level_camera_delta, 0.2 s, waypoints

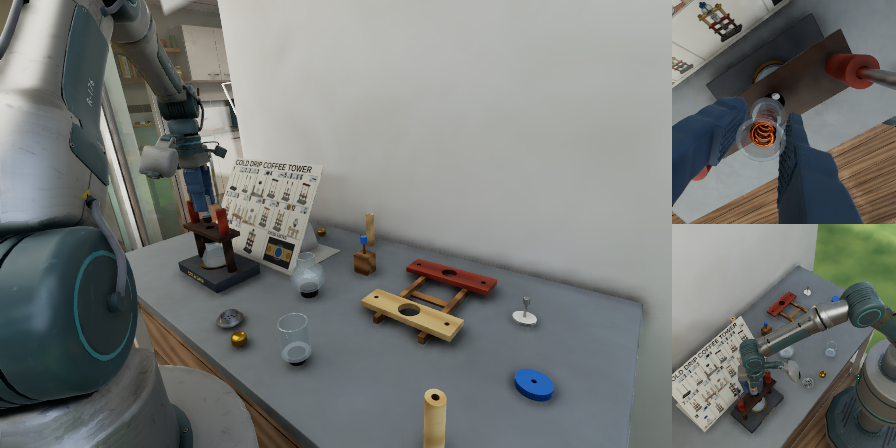R -359 227 828, 0 100 0, -2 0 -100, 33. Base. Camera 423, -3 34 94, 100 7 0

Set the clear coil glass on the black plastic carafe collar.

R502503497500500500494 B500501500
